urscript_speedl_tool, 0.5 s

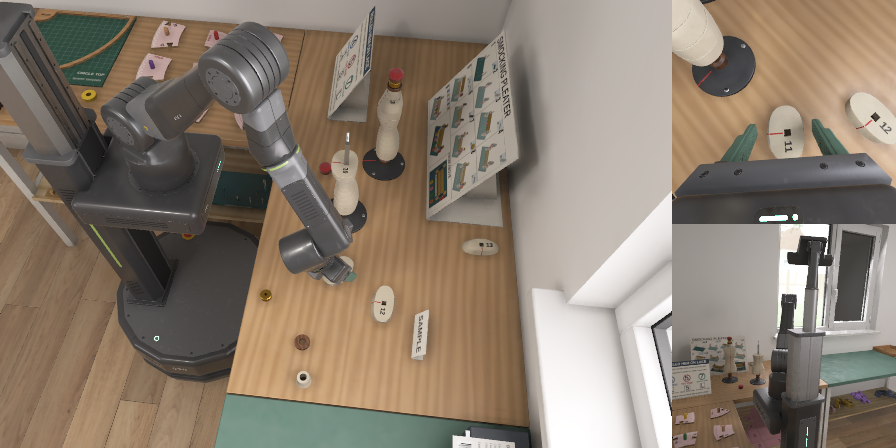R 18 1063 572, 33 88 34, 71 1 -70, 78. Base. Camera 1096, 1 84 54, 100 -1 0

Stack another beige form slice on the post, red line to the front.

speedl(in_tool([-0.017, 0.001, 0.026, 0.00, 0.00, 0.00]), a=5)
rq_move(74)
set_base([0.000, 0.000, 0.000])
